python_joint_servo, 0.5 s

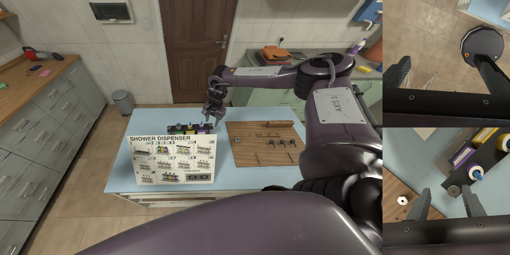R joints 100 42 -120 83 -68 10 5, 544 -276 199, 1 0 -100, 80 60 0, 49. L joints 17 137 -17 112 -75 43 103, 326 484 457, 0 0 -100, 0 -100 0, 110. Torso joints 911. Base. Head -17 52. Camera 128 -21 755, 59 -19 -79, -30 -95 0
right.servo_j([1.750, 0.728, -2.089, 1.443, -1.183, 0.178, 0.079])
right.gripper.move(0.049)
left.servo_j([0.294, 2.383, -0.302, 1.952, -1.317, 0.742, 1.800])
left.gripper.move(0.110)
torso.move(0.911)
base.move(0.000, 0.000, 0.000)
head.move(-0.304, 0.906)

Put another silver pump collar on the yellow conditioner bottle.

right.servo_j([1.640, 0.946, -2.178, 1.405, -1.017, 0.124, -0.610])
left.servo_j([0.292, 2.384, -0.300, 1.951, -1.318, 0.743, 1.800])
head.move(-0.301, 0.906)
